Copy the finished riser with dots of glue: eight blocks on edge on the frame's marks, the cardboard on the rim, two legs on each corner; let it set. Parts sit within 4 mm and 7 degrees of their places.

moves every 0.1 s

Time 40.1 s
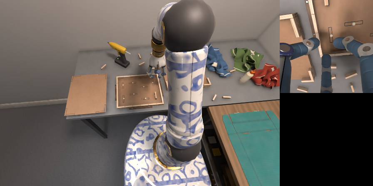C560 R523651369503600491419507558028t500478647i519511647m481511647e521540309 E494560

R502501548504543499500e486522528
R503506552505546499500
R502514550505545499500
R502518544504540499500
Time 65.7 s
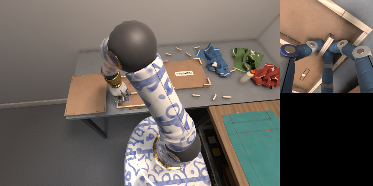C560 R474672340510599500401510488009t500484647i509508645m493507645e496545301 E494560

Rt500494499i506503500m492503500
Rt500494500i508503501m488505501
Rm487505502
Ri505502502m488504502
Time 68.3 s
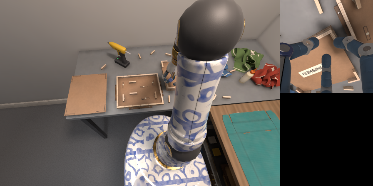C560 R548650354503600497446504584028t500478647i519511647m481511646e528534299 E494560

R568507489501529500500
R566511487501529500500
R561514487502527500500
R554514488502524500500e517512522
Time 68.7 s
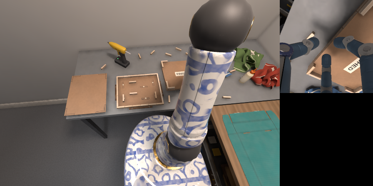C560 R575655350500600498484502599028t500478647i519511647m481511646e536537306 E494560

R540511491501519500500e513510518
R526507495500512500500
R512503497500506499500
R504501499
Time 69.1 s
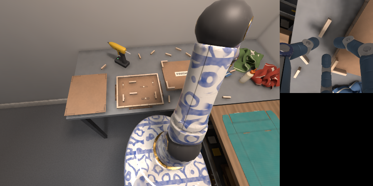C560 R588658347499600498504502600028t500478647i519511647m481511646e541540312 E494560

hold
hold
R496510499
R493521497
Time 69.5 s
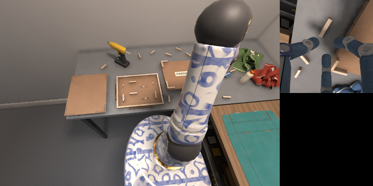C560 R587660347500600498505502600028t500478647i519511647m481511646e541541312 E494560

R493526497
R495525497
R496522498
R498518499
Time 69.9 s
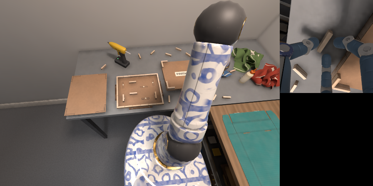C560 R585670346500600498505502600028t500478647i519511647m481511646e543544317 E494560

R499510500
R500503500
hold
Rt500503500i498499500m502499500
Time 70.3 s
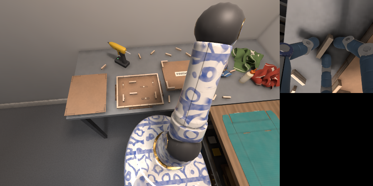C560 R585673346500600498505502600028t500478647i519511647m481511646e544546319 E494560

Rt500505500i496498500m504498500
Rt500505500
Rt500505500i496497500m504497500
Rt500505500i496497500m504497500
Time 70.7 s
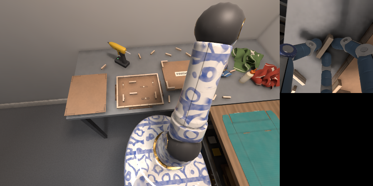C560 R585673346500600498505502600019t500483647i516509647m485509647e544546319 E494560

Rt500505500i496497500m504497500
Rt500505500i495498500m505498500
Rt500500499i495497500m501500500
Ri495497499m499500499
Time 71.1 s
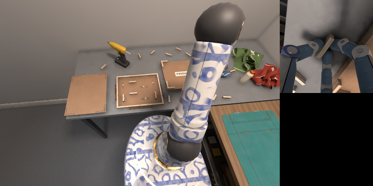C560 R585673346500600498505502600012t500486648i512508647m488508647e544546319 E494560

Ri494496499
Rt500506498i497498498m505496498
Rt500510496i495496496m509494496
Rt500510497i497496497m508495497
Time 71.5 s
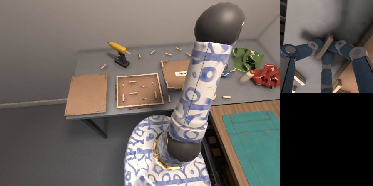C560 R585673346500600498505502600007t500486647i507507646m491507646e544546319 E494560

Rt500507498m504495498
Ri499494498m501495499
Rt500507497
hold
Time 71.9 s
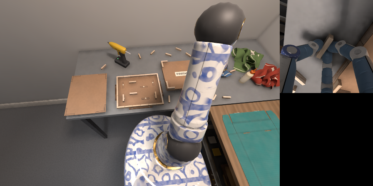C560 R585673346500600498505502600006t500486648i507506646m493506645e544546319 E494560

R500498500
R500489500
R499480500t500508496i500494498m500495498
R493475500
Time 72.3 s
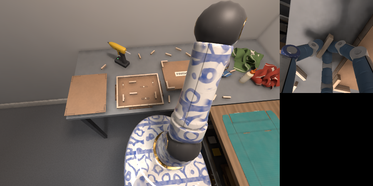C560 R585668346500600499505501600006t500486647i507506645m493506645e542543316 E494560

R485476499500499500500
R470483498499498500500
R456491498498497500500
R445496498498497500500
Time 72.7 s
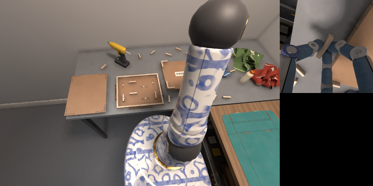C560 R573661345500600498502502600006t500486647i507506645m492506645e535538308 E494560

R438498497498496501500e473492483
R435498497498496501500i500495499m500494499e474494483
R435498497497496501500
R435498496497497501500
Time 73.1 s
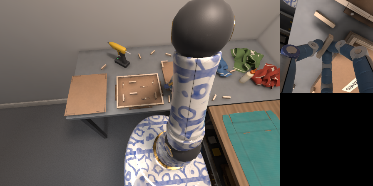C560 R547660343501600495496505600006t500486647i507506645m492506645e524535300 E494560

R435498496498497501500
R437498497498496500500i496496498m504496498
R441499497498496501500
R452504498498497501500
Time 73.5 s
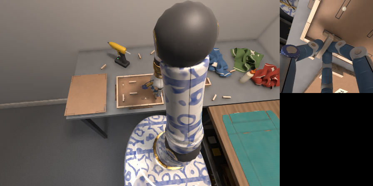C560 R521660342502600492491508599006t500486647i507506645m493506645e516534295 E494560

R466509499
R481514500
R491517499500499501500
R498512499
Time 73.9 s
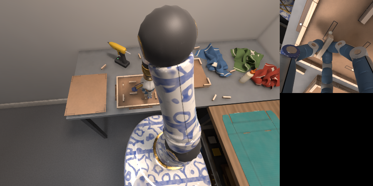C560 R511665341502600491489509599005t500486647i507506646m493506645e510537299 E494560

hold
hold
hold
R495508500499501501500
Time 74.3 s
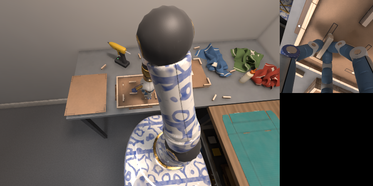C560 R511666341501600491489509599005t500486647i507506646m493506645e510538299 E494560

R490515500
R491516500
R496513499
R499508499
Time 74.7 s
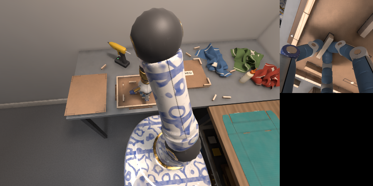C560 R508672341501599490490510599005t500486647i507506646m493506645e507541304 E494560

Rt500506498i497496498m502496498
Rt500502499i499499499m501499499
Rt500499500i501500500m499500500
R500501500t500499500i502501500m499501500
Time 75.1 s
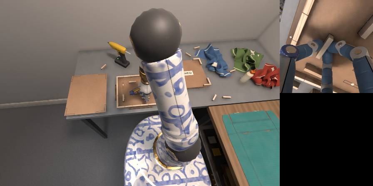C560 R508673341500600490490510599007t500485647i507507645m492507645e507541304 E494560

Rt500498500i503501501m498501501
Rt500497500i503502501m497502501
Rt500494500i508504501m493503501
Rt500491499i513506501m488506501
Ri515506502m486506502
